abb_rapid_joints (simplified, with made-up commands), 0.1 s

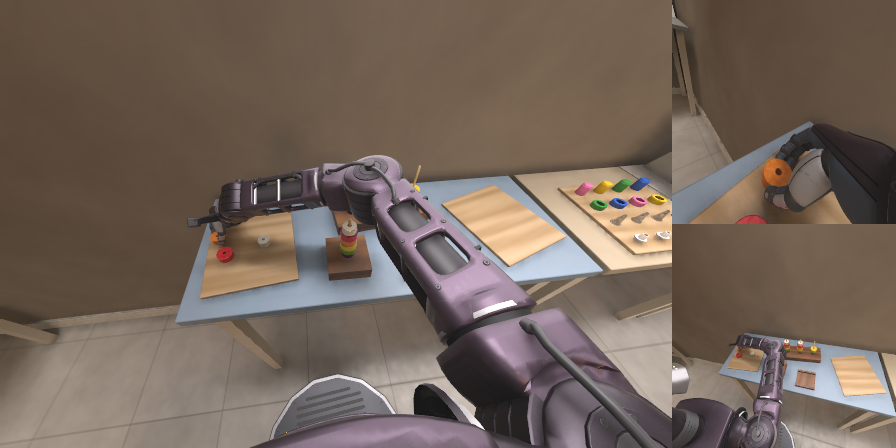R joints 87 -1 -105 73 63 -39 77, 539 209 887, -13 35 -93, 94 35 0, 29, tips 13 18 104, 20 59 105, 5 60 105, -8 34 53, -18 33 48. Torso joints 631. Base. Camera 128 -17 1348, 64 -13 -76, -20 -98 0
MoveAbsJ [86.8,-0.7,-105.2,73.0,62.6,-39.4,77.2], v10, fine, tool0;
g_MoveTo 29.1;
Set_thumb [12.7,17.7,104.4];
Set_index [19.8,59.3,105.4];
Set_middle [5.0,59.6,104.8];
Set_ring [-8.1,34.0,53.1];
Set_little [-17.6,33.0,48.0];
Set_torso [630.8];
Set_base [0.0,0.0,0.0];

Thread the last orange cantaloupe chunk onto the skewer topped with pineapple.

g_MoveTo 14.3;
Set_thumb [13.1,23.4,103.3];
Set_index [19.3,56.6,104.7];
Set_middle [5.0,57.6,104.8];
Set_ring [-8.2,34.0,51.8];
Set_little [-17.0,33.0,46.6];
Set_base [-0.1,0.0,0.0];
